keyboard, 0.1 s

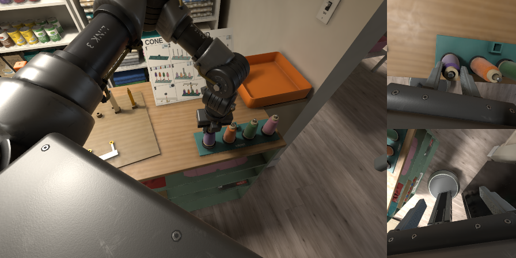R 346 255 90, 0 100 0, 87 0 -49, 110. L 63 544 390, -3 98 20, 99 1 12, 36. Base. Head 29 54. Camera 1524, 0 81 58, 100 0 0

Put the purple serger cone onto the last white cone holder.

L> r1 k1 x36
